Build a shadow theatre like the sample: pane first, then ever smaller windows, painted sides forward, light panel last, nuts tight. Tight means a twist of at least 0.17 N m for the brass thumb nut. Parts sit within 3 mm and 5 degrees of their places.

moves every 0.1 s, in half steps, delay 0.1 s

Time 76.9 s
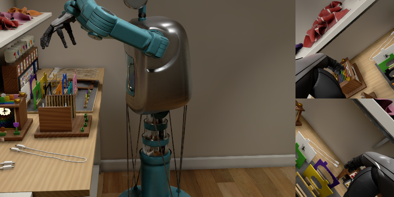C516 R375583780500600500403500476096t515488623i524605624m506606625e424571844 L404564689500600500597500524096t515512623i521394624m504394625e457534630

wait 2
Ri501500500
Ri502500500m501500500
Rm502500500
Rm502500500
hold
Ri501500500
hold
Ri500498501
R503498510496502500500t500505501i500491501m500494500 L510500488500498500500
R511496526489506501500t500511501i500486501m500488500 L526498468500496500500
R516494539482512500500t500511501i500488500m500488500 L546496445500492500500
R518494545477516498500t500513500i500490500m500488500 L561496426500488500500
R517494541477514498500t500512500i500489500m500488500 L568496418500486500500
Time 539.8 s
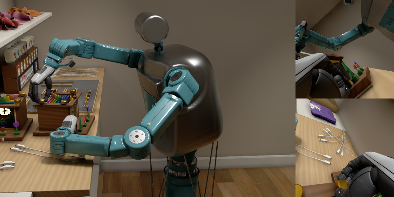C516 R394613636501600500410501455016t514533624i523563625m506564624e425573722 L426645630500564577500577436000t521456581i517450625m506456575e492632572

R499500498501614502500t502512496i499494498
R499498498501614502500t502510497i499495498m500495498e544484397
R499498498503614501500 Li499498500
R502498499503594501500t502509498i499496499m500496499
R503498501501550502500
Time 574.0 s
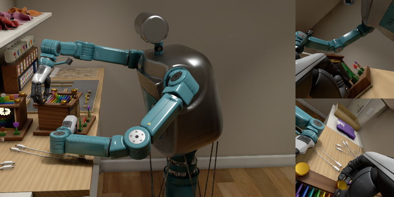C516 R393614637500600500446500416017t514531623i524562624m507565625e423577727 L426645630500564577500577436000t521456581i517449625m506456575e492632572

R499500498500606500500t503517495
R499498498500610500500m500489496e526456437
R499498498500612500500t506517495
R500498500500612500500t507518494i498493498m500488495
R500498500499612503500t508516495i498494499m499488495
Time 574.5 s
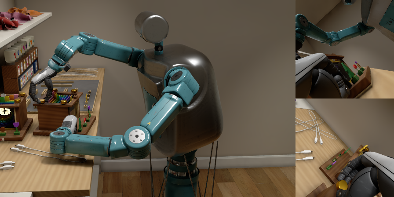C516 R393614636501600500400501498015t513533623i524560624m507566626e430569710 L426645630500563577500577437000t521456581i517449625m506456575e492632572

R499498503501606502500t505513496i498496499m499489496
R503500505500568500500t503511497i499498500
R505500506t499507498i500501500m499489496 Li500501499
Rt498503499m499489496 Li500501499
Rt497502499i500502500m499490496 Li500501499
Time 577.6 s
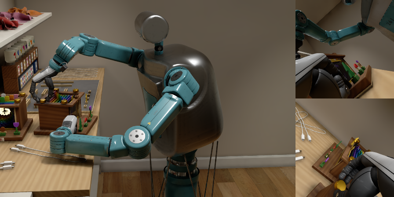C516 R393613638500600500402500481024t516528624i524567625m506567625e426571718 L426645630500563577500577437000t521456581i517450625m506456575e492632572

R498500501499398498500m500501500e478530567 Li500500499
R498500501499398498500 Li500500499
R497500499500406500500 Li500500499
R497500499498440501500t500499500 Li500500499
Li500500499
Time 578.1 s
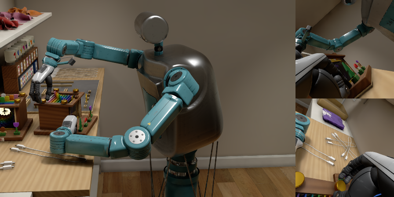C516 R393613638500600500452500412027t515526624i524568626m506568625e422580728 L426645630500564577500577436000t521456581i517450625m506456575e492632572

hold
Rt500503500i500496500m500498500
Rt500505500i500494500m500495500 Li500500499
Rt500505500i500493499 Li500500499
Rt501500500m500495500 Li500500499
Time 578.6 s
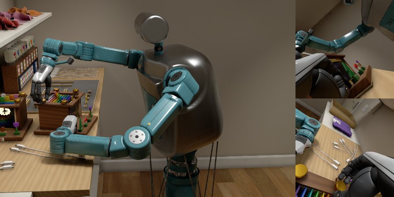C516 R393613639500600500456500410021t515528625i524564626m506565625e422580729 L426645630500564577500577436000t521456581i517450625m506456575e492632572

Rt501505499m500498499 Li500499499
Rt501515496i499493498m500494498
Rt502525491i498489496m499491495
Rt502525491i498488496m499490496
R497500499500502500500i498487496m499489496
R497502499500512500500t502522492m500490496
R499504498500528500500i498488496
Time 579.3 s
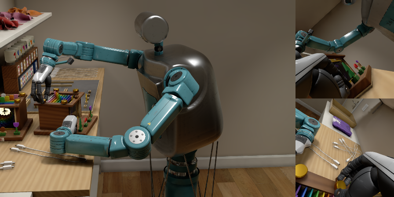C516 R393613639500600500453500412016t515531624i524561625m506562625e422580729 L426645630500564577500577436000t521456581i517450625m506456575e492632572

R500506500500550500500t503520493i498489496m500492496e505474493
R500506500500568500500t504519494i498490497m500492497
R500504500502576499500t505517495i498491497m500492497
R497504499502580499500t506516495 Li500499500
R498504501500584500500t508515496i498493498
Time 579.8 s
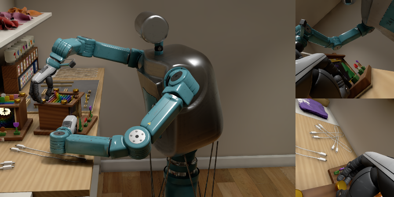C516 R394613638501600500412501453015t512531624i525559625m507565625e425573722 L426645630500563577500577437000t521456581i517449625m506456575e492632572

R499504503501580502500i498495498e522478442
R498504505501552502500i498497499m499489496
R498502505t501512496 Li500500499
Rt499510497i499499500m499488495 Li500500499
Li500500499
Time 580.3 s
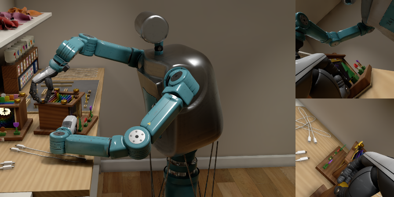C516 R394613638499600499401499489011t518535623i523556624m507566626e428570714 L426645630500563577500577437000t521456581i517449625m506456575e492632572

Li500500499
R500502504501510497500t498509497m499490497
R500504504501534497500i500501500 Li500501499
R500504504502554499500t498508497m500491497
R500502504502560499500m500490496 Li500501499
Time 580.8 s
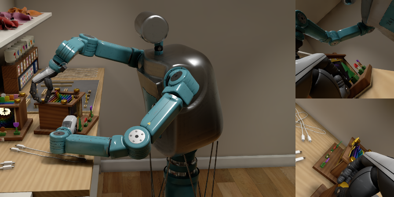C516 R393613638500600499401500511012t515534623i523557624m506566626e430570708 L426645630500563577500577437000t521456581i517449625m506456575e492632572

R502502504502552499500m499488495 Li500501499
R502502504502530499500t501509497m499486494 Li500501499
R504502503i500499500m498485494 Li500501499
Rt502509497 Li500501499
Rt502510497 Li500501499
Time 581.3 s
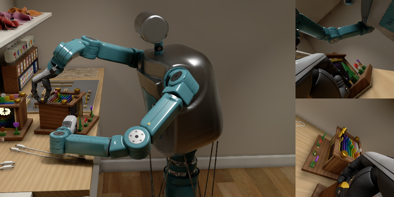C516 R393613638499600500406500534011t515535623i523556624m507567626e433571701 L426645630500563577500577437000t521456581i517449625m506456575e492632572

Rm499486494 Li500502499
Rt499505499m500491497 Li500502499
Rt498500500m500498500 Li500502499
Rt498497500i500501500m500501500 Li500502499
Rt498497500i500502500m500502500 Li500502499
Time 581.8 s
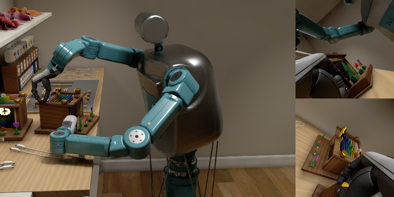C516 R393613638499600500406499535011t517536623i523556624m507567626e433571701 L426645631500563577500577437000t521456581i517449625m506456575e492632572

Rt498497500i500503500m500502499 Li500502499
Rt499497500i500503500m500502499 Li500502499
Rt500492501i500512501m499506500 Li500502499
Rt500491501i500514501m499506500 Li500502499
Rt500492501i501511501m500503500
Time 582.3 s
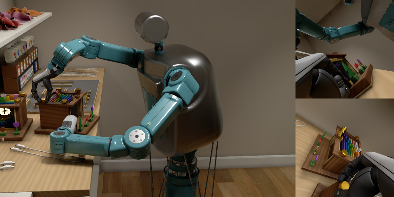C516 R394614638500600500406500534030t515526624i523569625m506575626e433571701 L426645631500563577500577437000t521456581i517449625m506456575e492632572

Ri501504500m500498499
R500496500t500497500
R500482500
R499476503m500499500
R500488509
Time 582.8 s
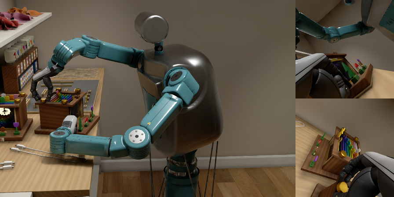C516 R394611639500600500406500534034t515523624i524571625m506572625e433570701 L426645630500563577500577437000t521456581i517450625m506456575e492632572

R500504513e494494514 Li500501499
R500516509e494500510 Li500501499
R501520502e496506505 Li500501499
Re498504501 Li500501499
Li500501499
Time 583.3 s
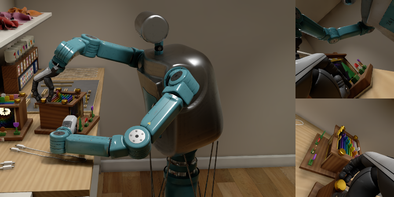C516 R394613640500600500406500534034t515523624i524571625m506572625e432570704 L426645630500563577500577437000t521456581i517450625m506456575e492632572

Li500501499
hold
R499500498500496500500t500502500i500497500m500497500
R499500498500482500500t500504500i500499500m500498500
R498498501500464500500t500499500i500501500m501500500 Li500500499
R496498502500442500500t500500501i499500500m500499500
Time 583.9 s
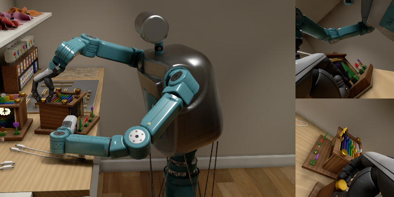C516 R394613640500600500402500521030t515525624i524570625m506570625e430569707 L426645630500563577500577437000t521456581i517450625m506456575e492632572

R498500501499426498500t501510498i499494499m500494498 Li500500499
R500502500499418498500t500502500i500498500m500498500e474510572 Li500500499
R500500500500418500500t500506499i500498500m500497500 Li500500499
R498500501500418500500t499496501i501502501m500502501 Li500500499
R498500501500428500500t499500501i500498501m500498501 Li500500499
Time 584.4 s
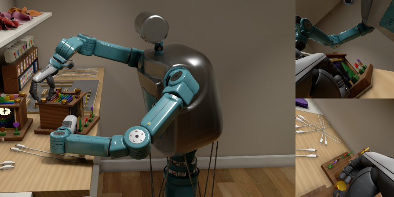C516 R394613640500600500413500451023t516529624i524568625m506567625e424573725 L426645630500563577500577437000t521456581i517450625m506456575e492632572

R500502500500460500500t500502501i500496501m500496501 Li500500499
R501502497500492500500t500504500i500495500m500495500
R501504497500514500500t500505500i500494500m500494500e504490494
R501504497500534500500t501508498i500495499m500496498
R501504497500556500500t502520494i499491497m499491496
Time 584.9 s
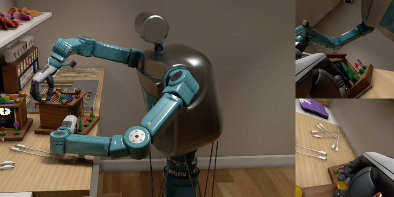C516 R394613640500600500413500450017t515530625i524561626m507564626e424573726 L426645630500564577500577436000t521456581i517450625m506456575e492632572

R499504498499572498500t503527489i498489495m499486493 Li500500499
R499502498500580500500t504524491e522480437 Li500500499
R497500499500580500500t506524491i498492497m499484493 Li500499499
R496500497500574500500
R498498501500568500500m499483493
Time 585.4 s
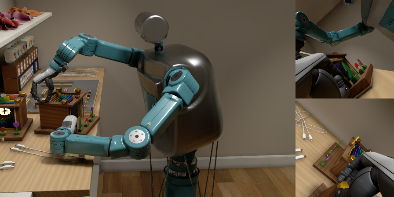C516 R394614639500600499401500517011t516535623i523556623m506566626e429570710 L426645630500563577500577437000t521456581i517449625m506456575e492632572

R499498503503566501500t503520492i499496499 Li500500499
R500500504502554499500t499511496i500498500m500488496 Li500500499
R505500504502522499500t495496501i500502500m500497499 Li500501499
R507498505500492500500t495490503i500502500m500501500 Li500501499
R507498505500474500500t495490502i500503500m499502500e486488534 Li500501499
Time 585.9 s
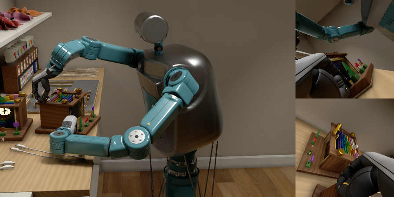C516 R393613639499600500408499539010t519537623i523556623m506567626e433571700 L426645630500563577500577437000t521456581i517449625m506456575e492632572

R505498506501464497500t495492502i500503501m499502500e483486542 Li500501499
R503498505501462497500t497495500i500503500m500502499 Li500501499
R500498504500456500500t499496500i500503500m500502499 Li500501499
R499498503500442500500 Li500501499
R499500503499430498500i500502500 Li500501499
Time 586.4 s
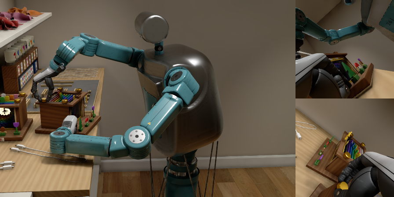C516 R394613640500600500400500503021t516530623i523561624m506570626e428570712 L426645630500563577500577437000t521456581i517449625m506456575e492632572

R498500501499424498500i500501500m500499500 Li500501499
R498500501499424498500i501500500e480516562 Li500501499
R498500501500424500500i500499500 Li500501499
R498500501500434500500t499497501i501501502m501496500 Li500501499
R497502499500462500500i500500502m501495500
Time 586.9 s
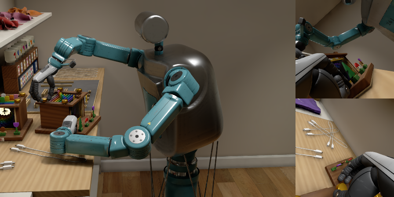C516 R394613641500600500422500438023t516527624i524562625m506568626e424574727 L426645631500564577500577436000t521456581i517449625m506456575e492632572

R501502497499492498500i500499501m500494500 Li500501499
R501504497499514498500i500497500m500494500 Li500501499
R501504497500532500500t500502500i500499500m500499500e506486481 Li500501499
R501504497500556500500t500511498i499495499m500496498 Li500501499
R501502497500574500500t501521494i499491497m499492496 Li500501499
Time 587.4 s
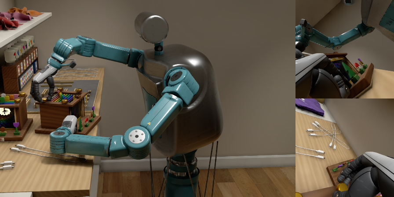C516 R394614640500600500410500456018t516528624i523560625m507563626e425573724 L426645630500563577500577437000t521456581i517449625m506456575e492632572

R498500496500580500500t502528490i498487495m499487494e523478434 Li500501499
R497500499501578502500t502522492i499491496 Li500501499
R496498502501574502500t500515494i499495498m499484493 Li500501499
R499500503502568499500t499513495i499496499m499486495 Li500501499
R502500504502564499500 Li500502499
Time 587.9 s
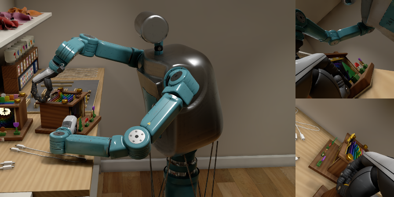C516 R393614639500600499403500523000t518542621i522552623m507563625e431570706 L426645630500563577500577437000t521456581i517449625m506456575e492632572

R505500504502554499500t500511496i499496499
R507500505502524499500t499501499i500501500m499492496
R509500504502492499500t498489502i501510501m500500498
R509500504501472497500t498482503i501512501m500505499e486490534
R507498505499464498500t498481504i501513502e482486543
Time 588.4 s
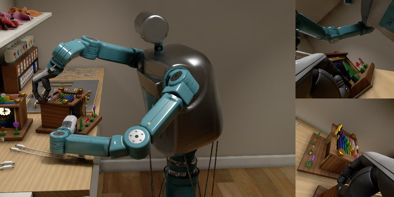C516 R394613640500600500407500536013t517535622i523560624m507566625e432570702 L426645631500563577500577437000t521456581i517450625m506456575e492632572

R502498504500462500500m499503499
R499498503500466500500t500496501m499501500
Li500501499
R500500500499494498500t500501500m500500501 Li500501499
Rt500501500m500499500
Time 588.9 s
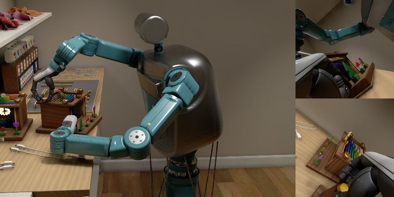C516 R394613640500600500401500514029t515524625i524568626m506569625e429569710 L426645630500564577500577436000t521456581i517450625m506456575e492633571

hold
Rt500498500i500503500m500502500
Li500500499
Li500500499
Li500500499
R500496500 Li500500499
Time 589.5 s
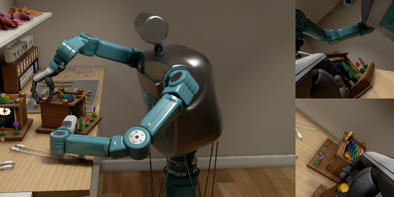C516 R394613640500600500401500514033t515523625i524571626m506571626e429569710 L426645630500563577500577437000t521456581i517450625m506456575e492633571

R500482500
R499474503
R504490512
R505508518 Li500500499
R502520513 Li500500499
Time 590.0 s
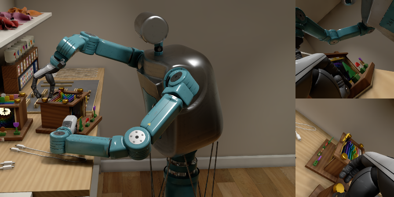C516 R395611643500600499401500514033t515523625i524571626m506571626e429568712 L426645630500563577500577437000t521456581i517450625m506456575e492633571

R499522503 Li500499499
R499516498
hold
hold
R500498500500484500500t500502500i500498500m500498500
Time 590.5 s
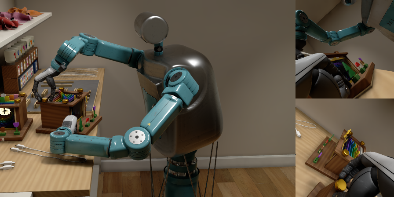C516 R395613643500600500401500514033t515523625i524571626m506571626e428569712 L426645630500564577500577436000t521456581i517450625m506456575e492633571

R500496500500466500500t500504499m500498499
R498498501500440500500t500509499i500496499m500496499e484504556
R498500501500418500500t500502500i500498500m500499500
R498500501500408500500t500504499i500497499m500497499
R498502501500412500500t500500501i500498500m500498500e484528560
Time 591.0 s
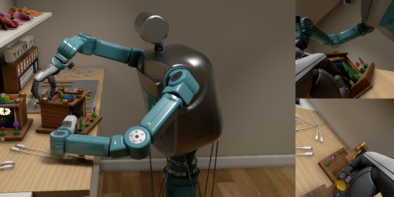C516 R395613643500600500414500450023t515529624i524567625m506567625e424572726 L426645630500564577500577436000t521456581i517450625m506456575e492632572

R499500498500444500500t500503500i500496500m500496500
hold
R501504497500510500500t500504500i500496500m500496500
R502506499499530498500t500499500i500495500m500501500
R501506497500552500500t500505498i500498499m500498499
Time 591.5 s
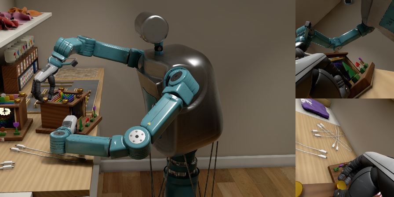C516 R395613643500600500415500448020t515529624i524562626m506566625e424574729 L426645630500564577500577436000t521456581i517450625m506456575e492632572

R499504498500570500500t502517494i499493497m500491496e515474450
R499500498500580500500t503528489i498488495m500486494 Li500499500
R499498498500580500500t503522492i498491497m500488495
R497498499501574502500t505522492i498491497m499487495
R497498499501570502500t506524491i498491497m499484494
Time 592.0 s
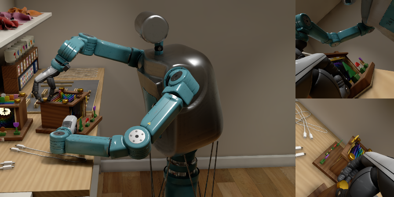C516 R395614642500600500400500508013t514534623i524558624m507566625e428570713 L426645630500563577500577437000t521456581i517449625m506456575e492632572

R496498502500566500500t505526489i498491497m499482493e528494436 Li500500499
R499498503502558499500t503519493i499495498m499486495 Li500500499
R501498506502530499500t499504498i500500499m499495498 Li500500499
R505498506500498500500t494492502i501504501m499501500 Li500501499
R506498508500476500500t494490503i501504501m499502500 Li500501499
